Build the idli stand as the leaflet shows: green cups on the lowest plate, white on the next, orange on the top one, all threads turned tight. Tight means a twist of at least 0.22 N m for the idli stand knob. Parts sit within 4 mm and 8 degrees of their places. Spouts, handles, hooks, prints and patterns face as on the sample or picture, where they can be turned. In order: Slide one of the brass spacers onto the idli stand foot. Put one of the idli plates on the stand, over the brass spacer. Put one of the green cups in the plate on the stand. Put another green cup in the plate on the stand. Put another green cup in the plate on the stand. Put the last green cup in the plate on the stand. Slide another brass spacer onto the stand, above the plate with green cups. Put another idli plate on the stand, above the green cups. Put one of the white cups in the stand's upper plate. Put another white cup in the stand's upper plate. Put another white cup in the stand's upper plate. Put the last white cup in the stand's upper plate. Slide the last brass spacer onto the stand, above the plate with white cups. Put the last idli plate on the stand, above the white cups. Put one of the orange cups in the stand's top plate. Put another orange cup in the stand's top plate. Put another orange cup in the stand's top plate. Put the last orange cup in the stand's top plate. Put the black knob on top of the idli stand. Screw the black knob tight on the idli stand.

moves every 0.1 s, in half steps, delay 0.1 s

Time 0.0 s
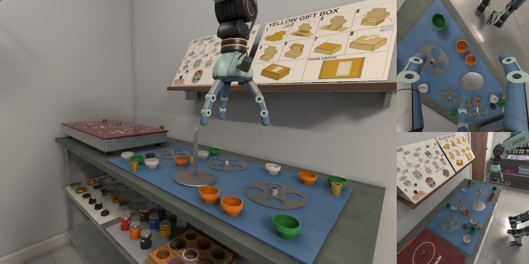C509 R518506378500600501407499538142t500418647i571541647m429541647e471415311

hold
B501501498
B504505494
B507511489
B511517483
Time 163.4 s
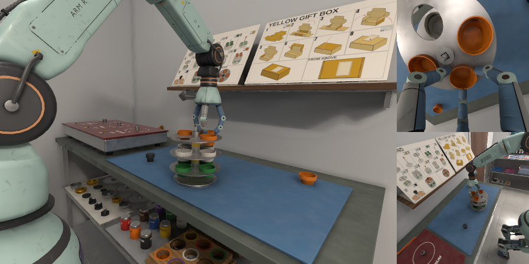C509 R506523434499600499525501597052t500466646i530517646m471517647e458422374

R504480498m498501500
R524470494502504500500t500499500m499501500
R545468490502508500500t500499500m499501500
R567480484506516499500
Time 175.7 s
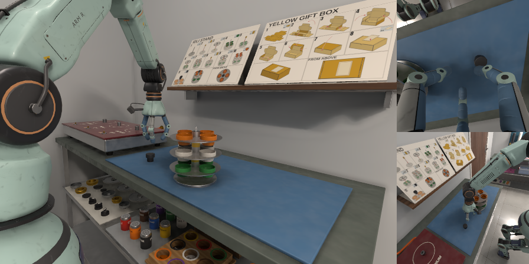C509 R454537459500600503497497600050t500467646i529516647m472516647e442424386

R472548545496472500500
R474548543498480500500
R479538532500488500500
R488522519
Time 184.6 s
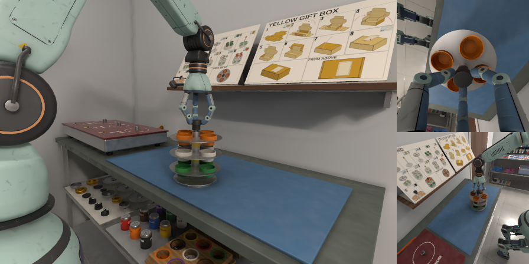C509 R497513424499600501586500552034t500475646i521512646m479512646e448413362

R500502498500606500500
R500502498500608500500
R500502498500606500500
R500502498500606500500
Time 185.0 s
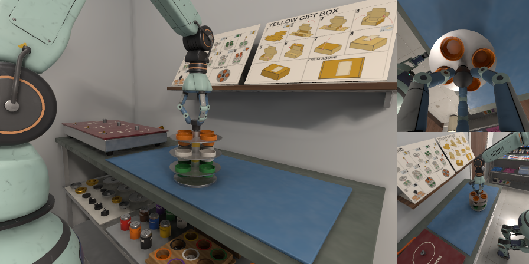C509 R497513424500600501597501475034t500475646i522512646m479512646e448413362

R500502498500606500500
R500502498500606500500
R498502500500604500500
R498502500500604500500
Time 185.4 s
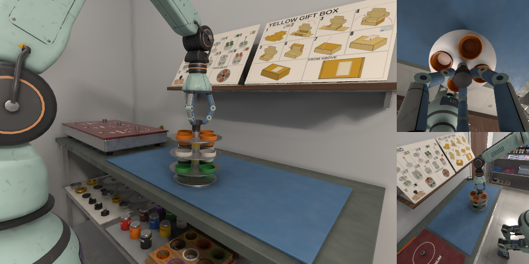C509 R497513424500600501548501412034t500475646i522512646m479512646e448413362

R498502500500602500500
R498502500500594500500
R500502500500576500500
R500502500500554500500
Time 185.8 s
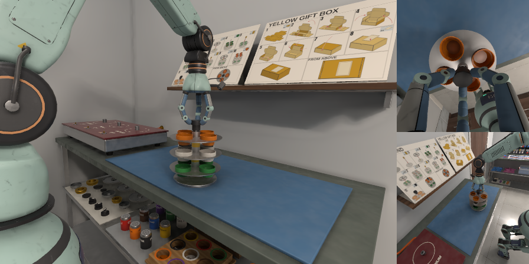C509 R497513424500600501477501403034t500475646i522512646m479512646e448413362

R500502500500534500500
R500502500500516500500
hold
hold
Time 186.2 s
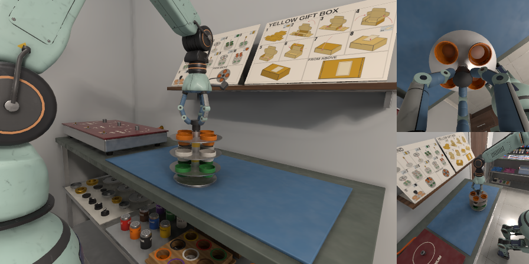C509 R497513424500600501456501410034t500475646i521512646m479512646e448413362

R500502500498496500500t500508497i490494496m509494496
R500502500498488500500t500503499i497498499m503498499
R498502500500470500500t500499500i501501500m499501500
R498502500500448502500t500497500i503501500m498502500
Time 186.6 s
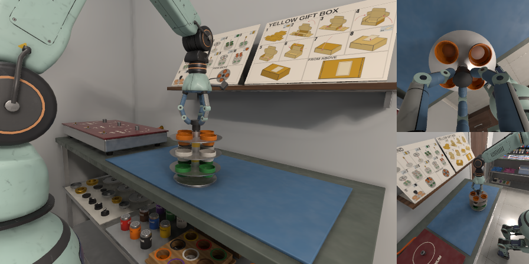C509 R497513424500600500462500407035t500474646i522512646m478512646e448413362

R500502500500424502500t500497500i503501500m498502500
R500502500500404500500t500498500
R500500500500396500500t500499500i502501500m498501500
R500498500500394500500t500499500
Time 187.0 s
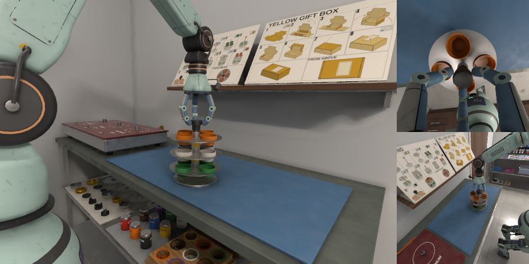C509 R497513424500600500523500403041t500471646i525514646m476514646e448413362

R500500500500396500500i501501500
R500500500500396500500i501501500m499501500
R500500500500392500500t500499500
R500500500500394500500
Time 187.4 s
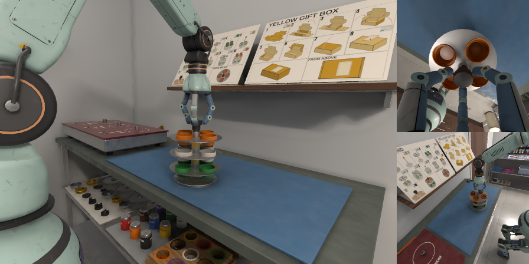C509 R497513424500600500586500448044t500470646i526515647m474515646e448413362

R500500500500394500500
R500500500500396500500
R500500500500396500500
R500500500500394500500
